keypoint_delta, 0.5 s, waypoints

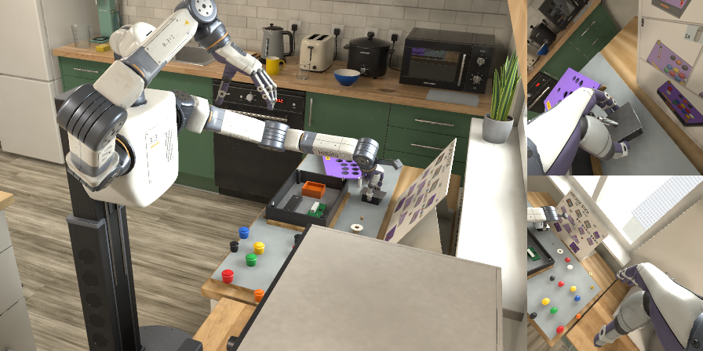R -34 378 1125, 0 100 0, 100 0 -5, 96, tips 15 -12 123, 21 106 124, 4 106 125, -13 107 122, -28 104 102. L 402 853 1572, 0 100 1, -48 0 -88, 55, tips 15 -12 125, 23 -82 126, 6 -82 125, -10 -40 66, -21 -40 59. Camera 897, 1 45 89, 100 -2 0

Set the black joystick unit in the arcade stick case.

R500500500 L500500500511501521488501479t506447480i498528494m499526491r500500498l500500498
